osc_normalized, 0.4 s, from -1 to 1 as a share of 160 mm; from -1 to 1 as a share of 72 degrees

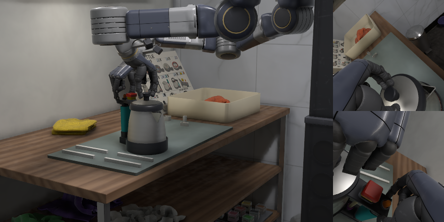R 598 1 166, 0 -1 -100, 28 96 -1, 20, tips 15 22 124, 16 71 125, 6 45 63, -10 43 56, -22 41 51. L 479 36 200, 0 0 -100, 9 100 0, 33, tips 15 -23 124, 23 -71 126, 6 -71 126, -10 -40 66, -21 -39 60. Base. Camera -445 1311 456, 54 -82 -20, -83 -55 -1

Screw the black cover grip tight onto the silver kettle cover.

[0.000, 0.000, 0.000, 0.000, 0.000, 0.000, 0.90, 0.000, 0.000, 0.000, 0.000, 0.000, 0.000, 0.000, 0.000, 0.000, 0.000, 0.000, 0.000, 0.000, 0.000, 0.000, -0.006, -0.001, 0.005, 0.000, 0.003, 0.433, 0.30, 0.000, 0.000, 0.000, 0.000, 0.000, 0.000, 0.000, 0.000, 0.000, 0.000, 0.000, 0.000, 0.000, 0.000, 0.000, 0.000, 0.000, 0.000]
